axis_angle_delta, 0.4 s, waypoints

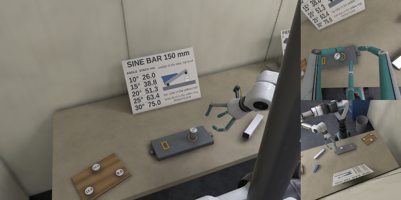R 505 -251 128, 58 19 -79, -54 -64 -55, 56, tips 0 -35 200, 29 17 200, -30 17 200. Camera -129 224 853, 75 -22 -62, -32 -95 -6

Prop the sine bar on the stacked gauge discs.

position: -2.7 -14.2 -1.1; rotation: -0.78 0.35 -0.52 28.8; gripper: 5.5; thumb: 0.0 0.1 0.0; index: 0.1 0.0 0.0; middle: 0.0 0.1 0.0
